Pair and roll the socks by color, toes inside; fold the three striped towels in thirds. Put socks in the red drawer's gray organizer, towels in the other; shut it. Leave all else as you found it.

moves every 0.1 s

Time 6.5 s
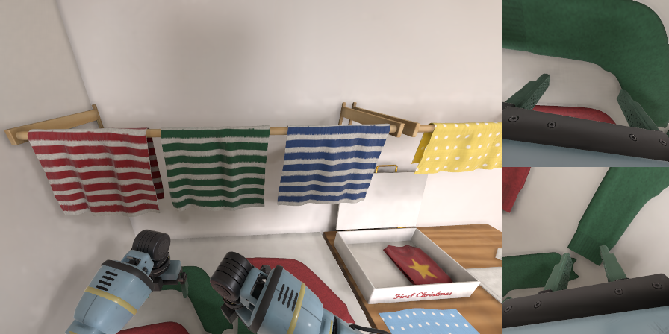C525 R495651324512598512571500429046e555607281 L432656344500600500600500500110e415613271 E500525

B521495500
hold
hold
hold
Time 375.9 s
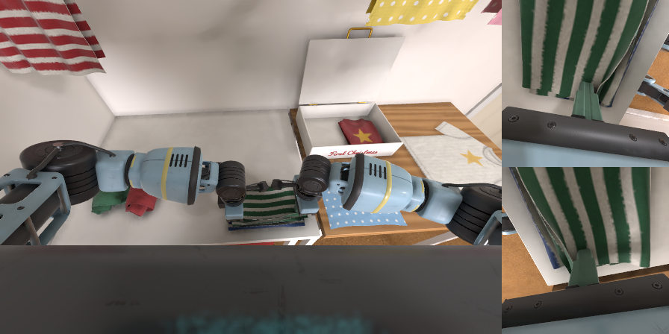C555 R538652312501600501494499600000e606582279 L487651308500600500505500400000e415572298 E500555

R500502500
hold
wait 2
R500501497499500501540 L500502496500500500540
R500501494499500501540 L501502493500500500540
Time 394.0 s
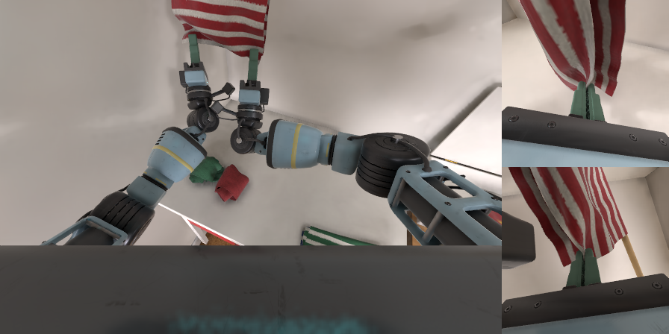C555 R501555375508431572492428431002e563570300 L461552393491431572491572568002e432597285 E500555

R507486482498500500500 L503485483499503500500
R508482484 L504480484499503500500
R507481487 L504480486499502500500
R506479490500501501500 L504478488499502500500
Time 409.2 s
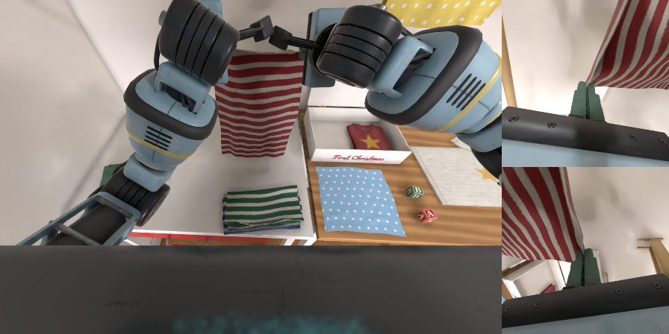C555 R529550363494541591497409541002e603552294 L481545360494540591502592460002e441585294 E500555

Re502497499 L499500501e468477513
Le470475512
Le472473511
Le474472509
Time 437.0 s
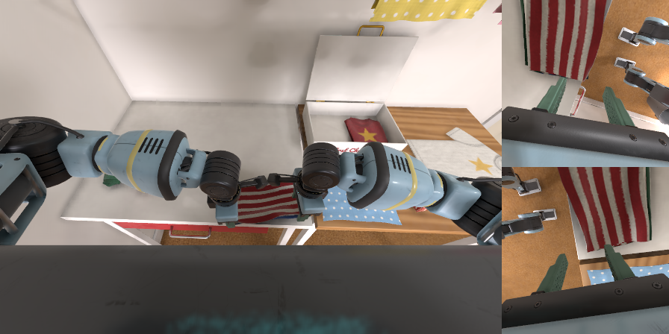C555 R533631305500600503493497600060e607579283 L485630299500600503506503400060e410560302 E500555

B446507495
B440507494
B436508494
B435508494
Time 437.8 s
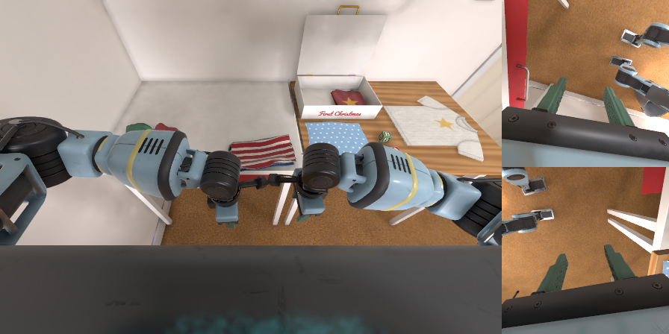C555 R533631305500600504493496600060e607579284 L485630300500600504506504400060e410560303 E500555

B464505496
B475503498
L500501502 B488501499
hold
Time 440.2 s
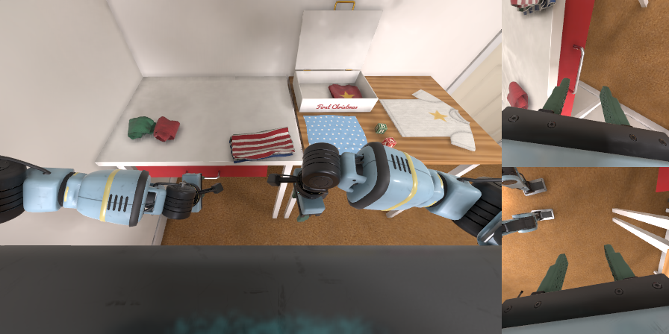C555 R533631305500600503493497600060e607579281 L455650334501576565500565424050e390568287 E500555

L479522520516500500500
L480521519515500500500e499517490
L487513512509500500500
hold
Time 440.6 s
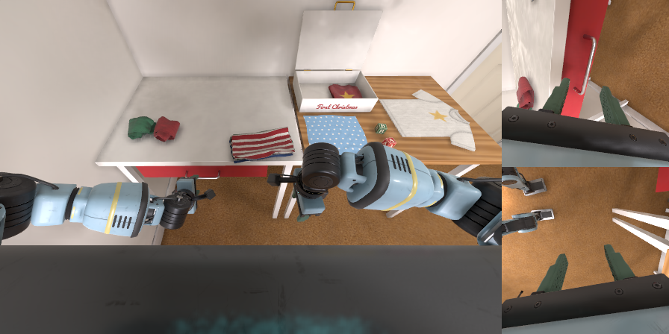C555 R533631305500600503493497600060e607579281 L448657341501564576500576436050e389575283 E500555

hold
hold
hold
L500507507501500500496
L500514514
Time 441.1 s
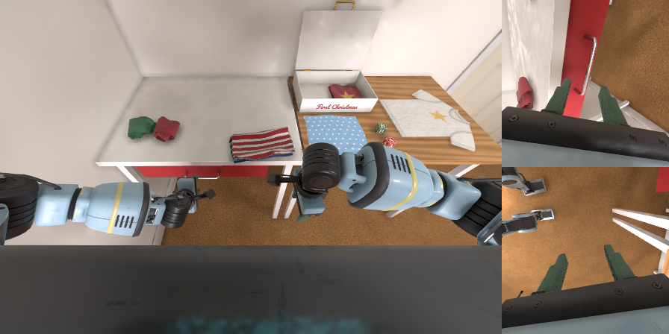C555 R533631305500600503493497600060e607579281 L448659343501564577500577436046e390576284 E500555

L500517517502500500496
L501516517
L500516515501500500496
L500514515501500500500
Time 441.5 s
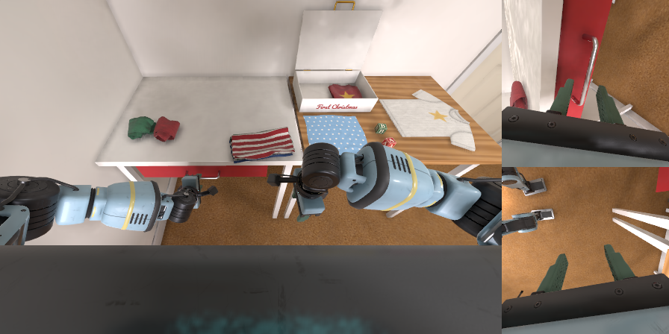C555 R533631305500600503493497600060e607579281 L448666350500562578500578438038e395580285 E500555

L500510509501500500496
hold
hold
hold
L500503504
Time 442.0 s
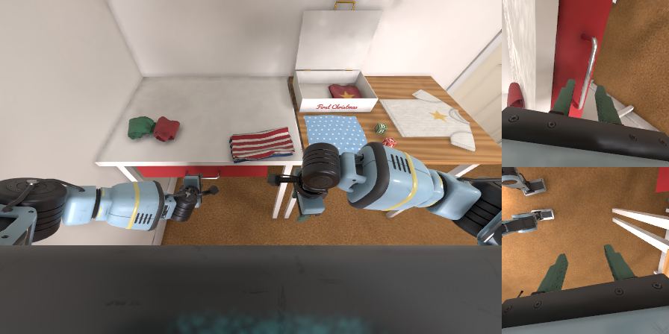C555 R533631305500600503493497600060e607579281 L448668352500562579500579438034e397582285 E500555

L500506508
L500508509
L500508509
L500508510
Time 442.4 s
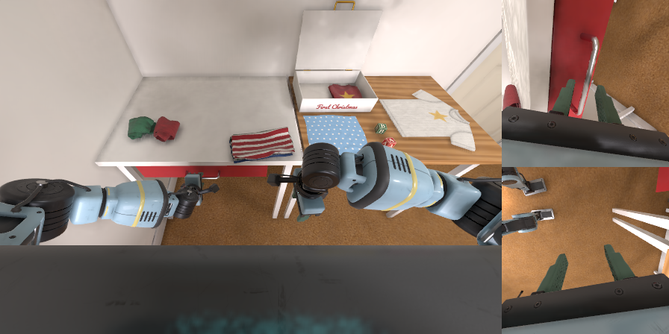C555 R533631305500600503493497600060e607579281 L448671355500562579500579438034e400584285 E500555

L500508510
L499508509e510502504
L500507508
L500504506
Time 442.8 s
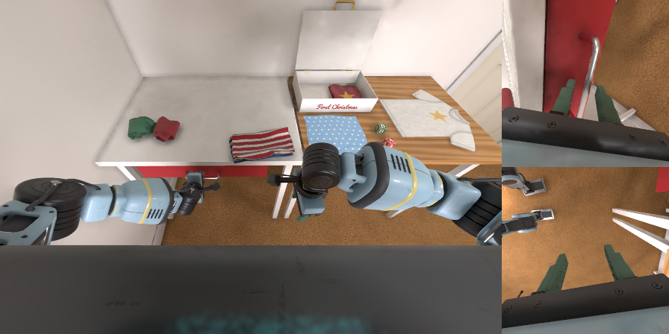C555 R533631305500600503493497600060e607579281 L448674359500561579500579439034e404585287 E500555

hold
hold
hold
L500500500500500500466
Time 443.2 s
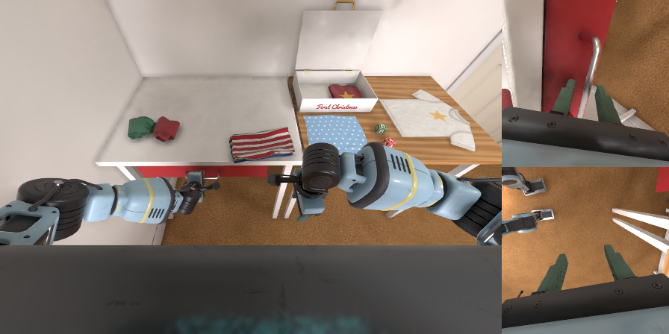C555 R533631305500600503493497600060e607579281 L448675360500562579500579438033e405585287 E500555

hold
hold
hold
hold
L500500500500501501500
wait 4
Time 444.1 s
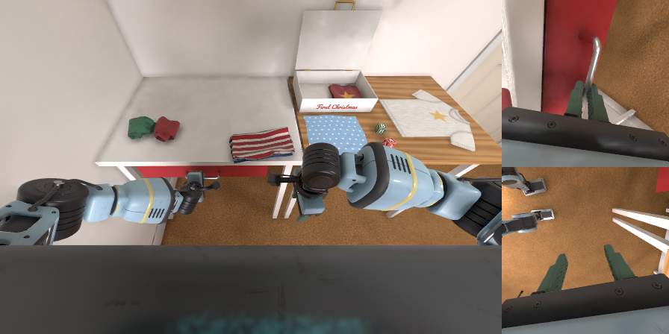C555 R533631305500600503493497600060e607579281 L448675360500562579501579438010e405585286 E500555

L500500494
L500500488
L501500481
L501500474
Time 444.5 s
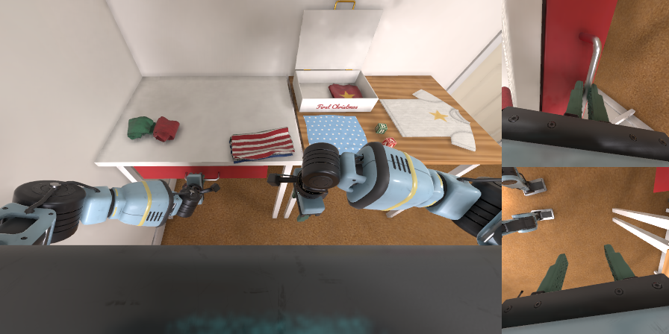C555 R533631304500600503493497600060e607579280 L448675356500561579501579439010e403586285 E500555

L501500472
L501500474
L501501475
L500501474e491499495
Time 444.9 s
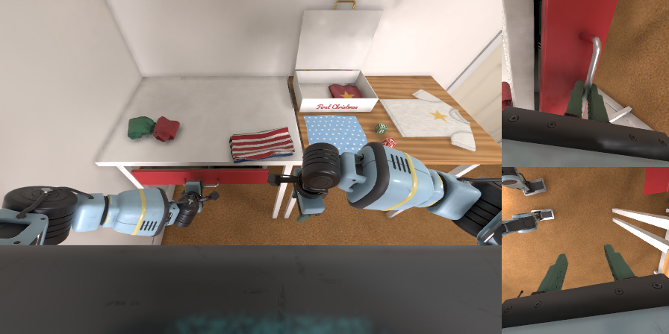C555 R533631305500600503493497600060e607579280 L448675349500561579501579439010e400587282 E500555

L500501472e491499495
L500501472e491500494
L500501473
L500501473
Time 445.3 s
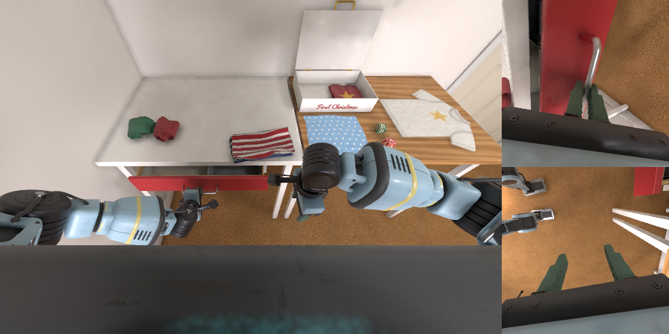C555 R533631305500600503493497600060e607579280 L448675341500561579501579439010e397587281 E500555

L500501472
L500501472
L500501472
L500501472
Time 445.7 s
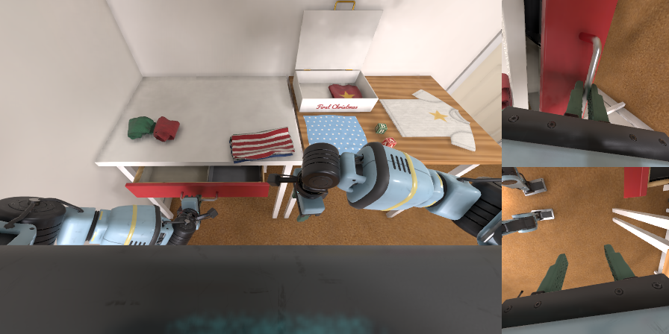C555 R533631305500600503493497600060e607579280 L448675334500561579501579439010e394588278 E500555

L500501472e495501495
L500501473
L500502473
L500502472
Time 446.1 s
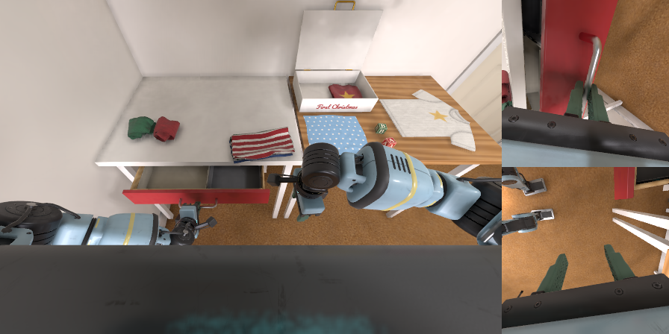C555 R533631305500600503493497600060e607579280 L448675326500561580501580439010e393589276 E500555

L500502471
L500502471
L500502471
L500502471e496503495
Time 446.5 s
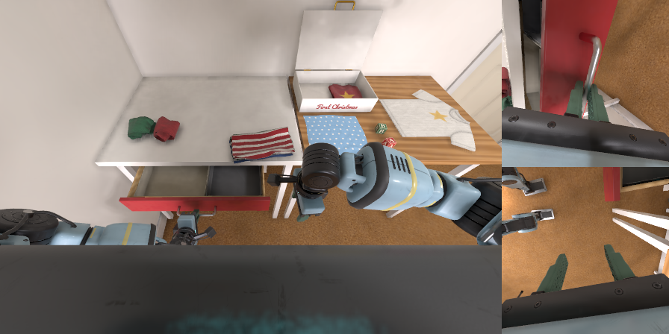C555 R533631305500600503493497600060e607579280 L448675318500560580501580440010e391590273 E500555

L500502471
L500502473
L500502479
hold
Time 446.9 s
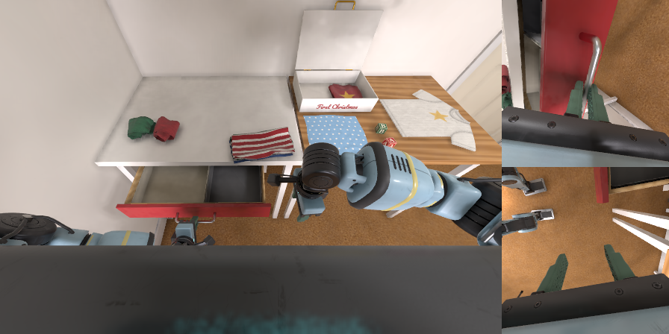C555 R533631304500600503493497600060e607579280 L448674312500560580501580440010e390591271 E500555

L500502489
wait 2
L500502488
L500502487
L500502486
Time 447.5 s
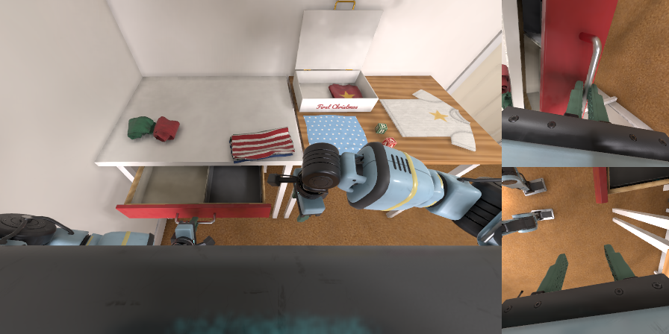C555 R533631304500600503493497600060e607579280 L448674311500560580501580440010e390591271 E500555

L500502486
L500502487
hold
hold
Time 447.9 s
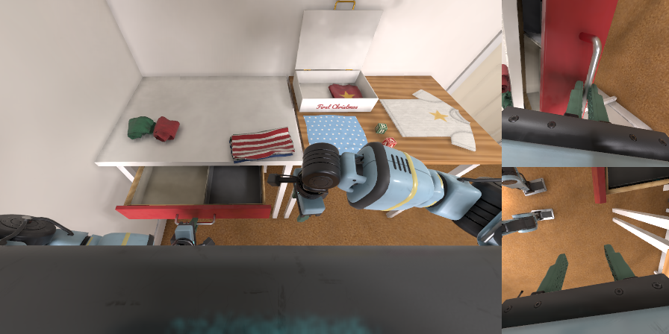C555 R533631304500600503493497600060e607579280 L448674311500560580501580440010e389591270 E500555

L500502483
L500502477
L500502474
L500502475
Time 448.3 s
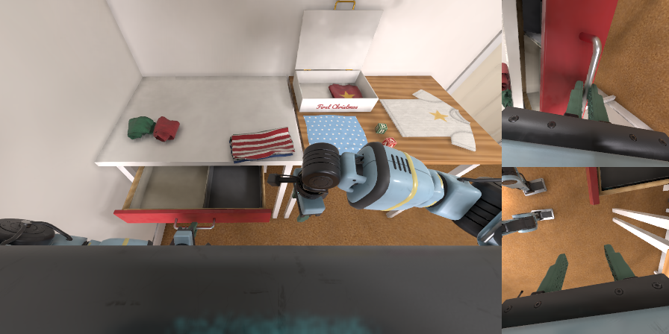C555 R533631304500600503493497600060e607579280 L448674306500560580501580440010e389592269 E500555

L500502476e499502496
L500502475
L500502475
L500502476
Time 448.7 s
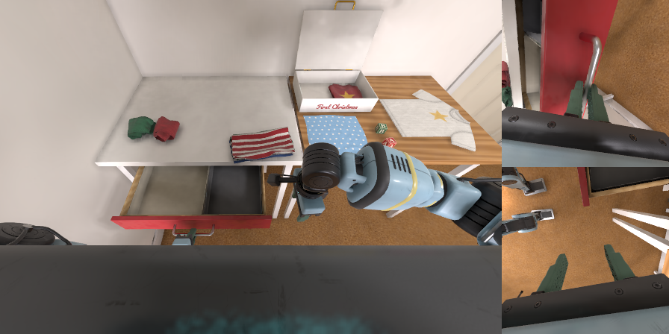C555 R533631305500600503493497600060e607579280 L448674300500560580501580440010e389594267 E500555

L500502481
hold
hold
hold
L500502484
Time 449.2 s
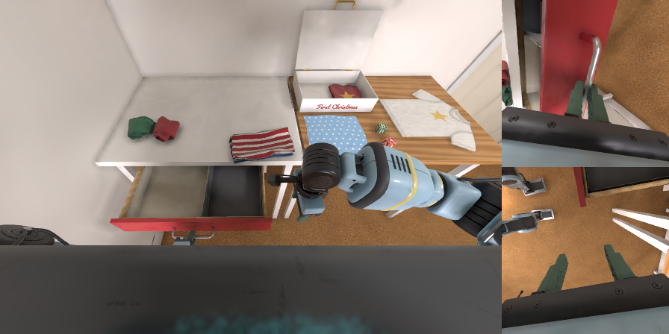C555 R533631304500600503493497600060e607579280 L448674298500560580501580440010e388594266 E500555

L500502478
L500502474
L500502475
L500502476
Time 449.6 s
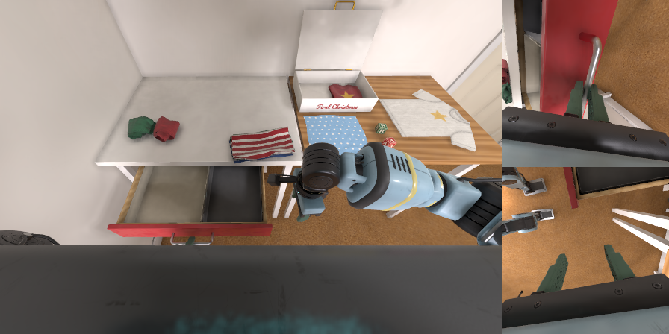C555 R533631305500600503493497600060e607579280 L448674293500560580501580440010e388595264 E500555

L500502476e501503496
L500503475
L500503476
L500503481
